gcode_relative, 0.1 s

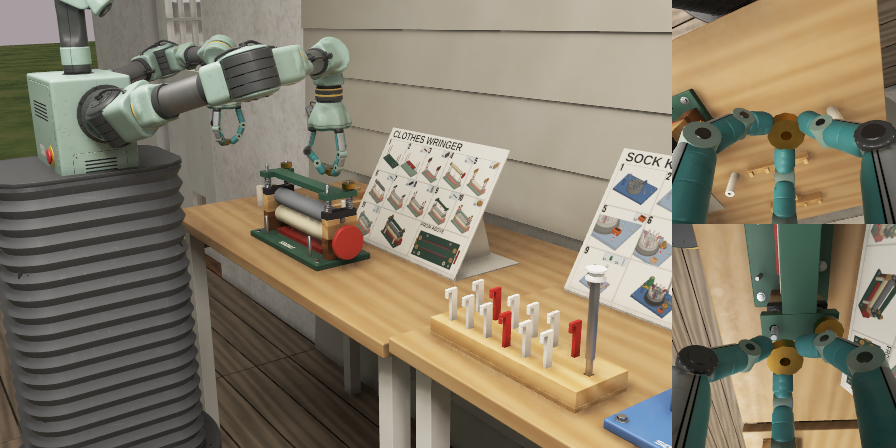R 456 -389 226, 0 2 -100, 85 -53 -1, 23, tips 0 -19 146, 17 9 146, -18 9 146. L 427 125 226, 0 2 -100, -17 99 2, 22, tips 0 21 145, 16 -8 145, -16 -8 145. Base. Camera -364 -1761 566, 50 82 -28, 85 -52 -3

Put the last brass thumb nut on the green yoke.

T1 G91 G1 X-0.2 Y-0.2 Z-0.9 A0.0 B-0.4 C0.3 S8.0
T2 G91 G1 X2.8 Y-28.4 Z-0.6 A0.1 B0.1 C-3.1 S6.8
